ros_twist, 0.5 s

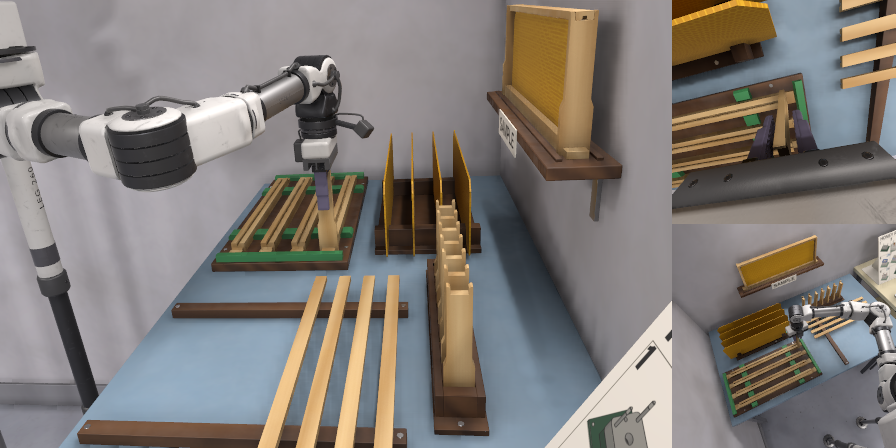R 707 153 122, 0 0 -100, 0 -100 0, 25. Base. Camera 872 -815 458, -14 92 -36, 99 12 -7

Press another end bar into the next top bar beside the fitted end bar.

twist: {linear: {x: 0.034, y: -0.023, z: 0.155}, angular: {x: 0.00, y: 0.00, z: 0.00}}
gripper: {position: 0.026}
cmd_vel: {linear: {x: 0.000, y: 0.000}, angular: {z: 0.000}}
